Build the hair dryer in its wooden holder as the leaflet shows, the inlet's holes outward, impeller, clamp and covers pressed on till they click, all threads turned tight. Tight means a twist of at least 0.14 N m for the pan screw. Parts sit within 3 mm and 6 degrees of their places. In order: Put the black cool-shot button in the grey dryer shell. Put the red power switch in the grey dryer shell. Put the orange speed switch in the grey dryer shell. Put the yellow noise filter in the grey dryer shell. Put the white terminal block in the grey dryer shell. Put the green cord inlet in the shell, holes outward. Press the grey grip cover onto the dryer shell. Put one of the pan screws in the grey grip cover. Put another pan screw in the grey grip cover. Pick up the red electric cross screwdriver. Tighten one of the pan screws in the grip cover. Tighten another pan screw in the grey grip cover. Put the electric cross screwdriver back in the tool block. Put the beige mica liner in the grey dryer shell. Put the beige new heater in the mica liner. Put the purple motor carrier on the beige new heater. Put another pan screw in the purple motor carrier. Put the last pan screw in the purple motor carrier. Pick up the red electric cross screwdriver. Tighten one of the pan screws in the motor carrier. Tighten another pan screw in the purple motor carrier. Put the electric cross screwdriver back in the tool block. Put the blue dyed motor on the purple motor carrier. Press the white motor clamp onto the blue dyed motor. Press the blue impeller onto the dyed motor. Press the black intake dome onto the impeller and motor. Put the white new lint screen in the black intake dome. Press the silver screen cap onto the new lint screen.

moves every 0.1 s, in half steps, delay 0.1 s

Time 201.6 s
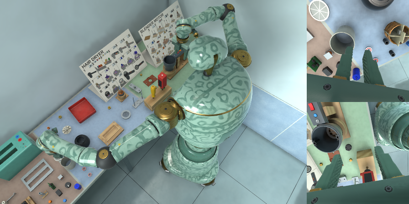C559 R536745478500600500573500432058e597698511 L377776333501600500600499506019e447714312

R570500575 L465544467499498502500
R556500560 L480544482
R544502549 L489528494
R539502542
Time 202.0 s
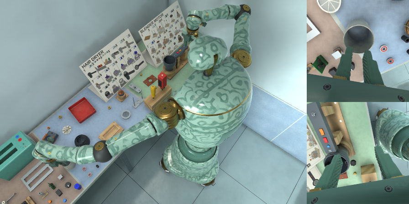C559 R550745493500600500573500432058e619699510 L371785326501600500600499508019e442717320

R538504539 L499500502
R536508538
R532514533
R524518527
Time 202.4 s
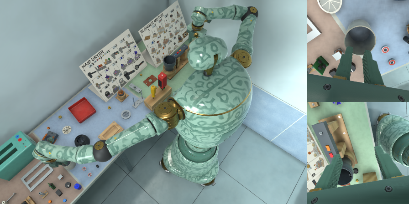C559 R558747502500600500573500432058e629701508 L371785326501600500600499507019e442717320

R513514514
R504504505
hold
hold
L501510510502500501500
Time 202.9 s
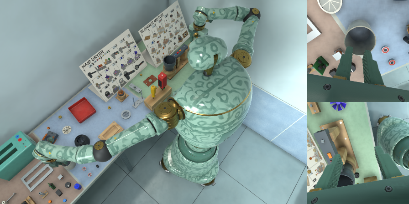C559 R561749505500600500573500432058e633702507 L371785326501600500600499507019e442717320

L501520519
L500526516
L501528507
L501528503
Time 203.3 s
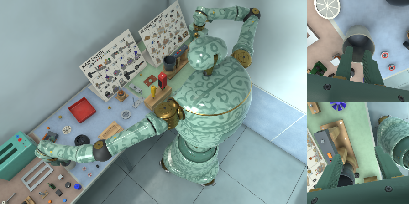C559 R561749505500600500573500432058e633702507 L371789329500600500600500507019e441718321

L500526500499500502500
L500514500
hold
hold
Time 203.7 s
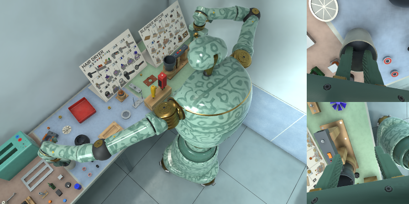C559 R560749505500600500573500432058e633702507 L371794329500600500600500507019e441720323

hold
L500500500500500500516
hold
hold
hold
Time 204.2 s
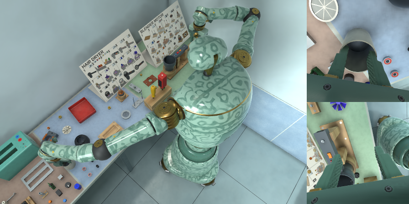C559 R561749505500600500573500432058e633702507 L371794329500600500600500508033e440720323

L501496498
L501480498
L502458501
L502428501
L504402505
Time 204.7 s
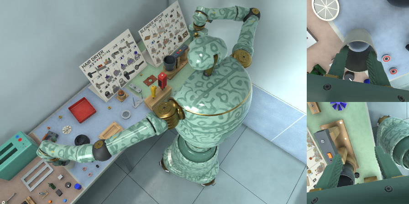C559 R560749505501600500573500432058e633702507 L371790329500600500600500508033e441718321

L517390519501500498500
L533394539
L553422566
L571452587500498500500
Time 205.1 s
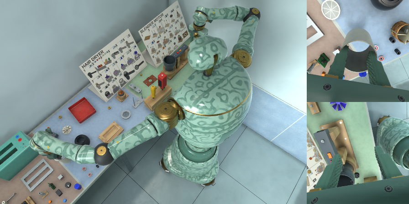C559 R560749505501600500573500432058e633702507 L374768334500600500600500508033e445714315

L580476599
L581488602
L583492603
L585492604
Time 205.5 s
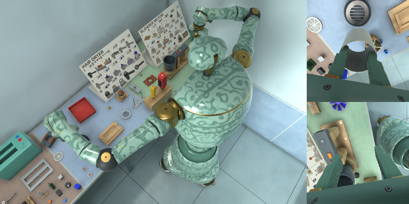C559 R561749505501600500573500432058e633702507 L390761353498600500600502509033e449712310

L585492604502498496500
L585492604
L582492604499498497500
L582492604
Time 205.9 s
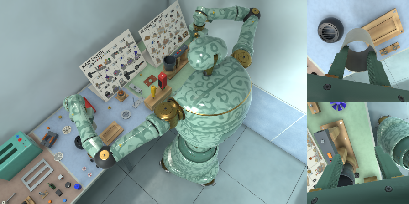C559 R561749505501600500573500432058e633702507 L408759375499600500600501510033e446713313

L585492604e462502561
L585492604e463496567
L583492603
L583492603501498498500
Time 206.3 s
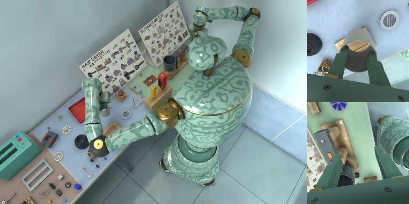C559 R560749505501600500573500432058e632702507 L425757397499600500599501510033e439713326

L583490603
L584492601
L583492603
L583490603500498500500
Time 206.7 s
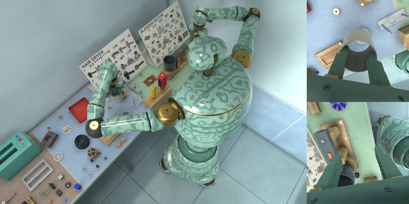C559 R560749505501600500573500432058e632702507 L443756419499600500599501511033e432712348

L583490603
L583492603
L583492603503498499500
L583490603
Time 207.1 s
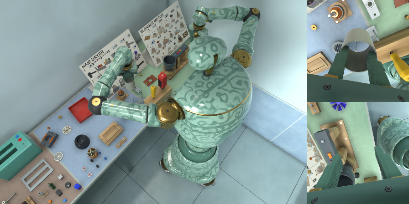C559 R561749505501600500573500432058e632702507 L460754441499600499599501512033e433707374

L583490603
L583492603
L583492603e566496607
L583492603503498499500e577500604
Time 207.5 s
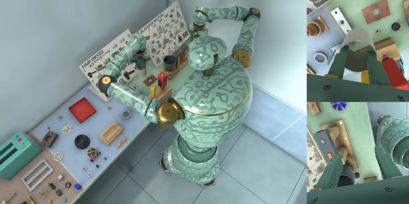C559 R561749505501600500573500432058e632702507 L478752462499600500599501513033e443703399

L583492603
L584490601
L582490600
L577492597
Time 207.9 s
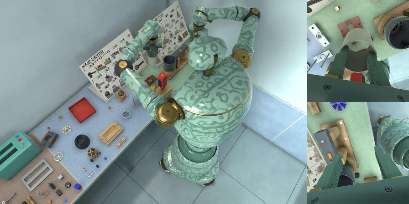C559 R561749505501600500573500432058e632702507 L495750484500600500599500514033e462702420

L564494579502498501500
L547494556
L523496529
L506498510
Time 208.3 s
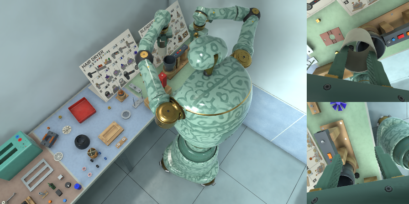C559 R561749505501600500573500432058e632702507 L509749501499600499599501515033e485702433

hold
hold
hold
hold
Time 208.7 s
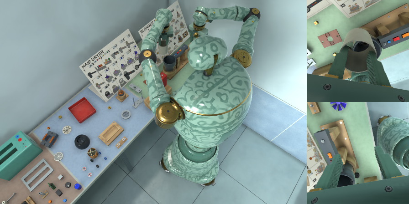C559 R561749505500600500573500432058e633702507 L510749502499600500599501515033e488702434

B498500500
B496499500
B495499501
B494499501
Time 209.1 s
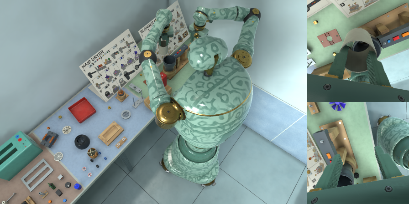C559 R561749504501600500573500432058e633702506 L511749501499600500599501515033e488702433

B493499500
B491498500
B490498501
B490498501
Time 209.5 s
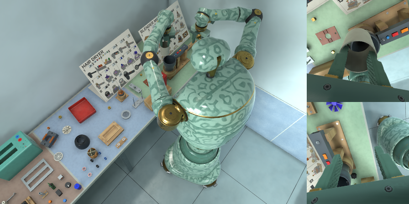C559 R564749502501600500573500432058e635702505 L513749499499600500599501515033e490702431

B490498501
B490498501
B491498501
B491498500
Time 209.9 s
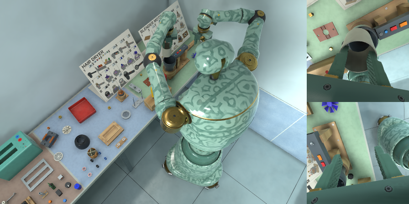C559 R567749499500600500573500432058e638702502 L516749496499600500599501516033e494702428

B492498500
B493499501
B495499501
B496499500
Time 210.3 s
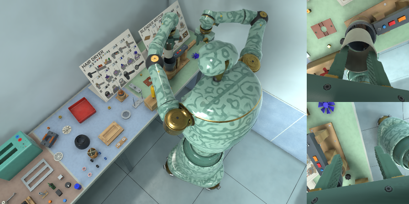C559 R569749497500600500574500432058e641702500 L519749494499600500599501516033e496702425

hold
hold
hold
hold
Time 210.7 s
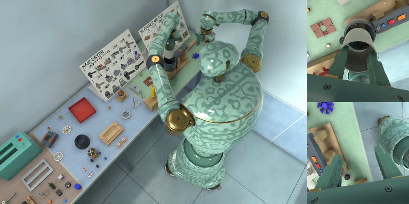C559 R570749496500600500573500432058e642702499 L519749493499600500599501516033e497702425

hold
L501510498
L499524497
L497530496
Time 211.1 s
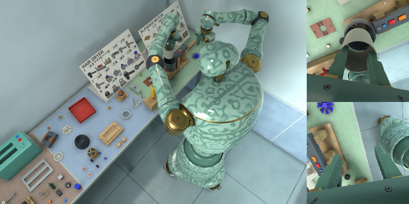C559 R570749496500600500573500432058e642702499 L519750493499600500599501516033e497703425

L497528496501500498500
L501516498
L501504498
hold
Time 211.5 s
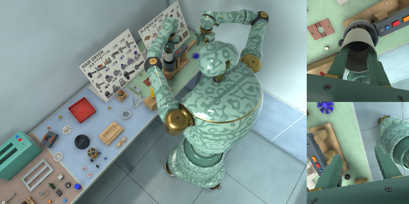C559 R570749496500600500573500432058e642702499 L519755493500600500599500516033e495706424

hold
L507508499500502500500
L512520500
L510524499498502499500
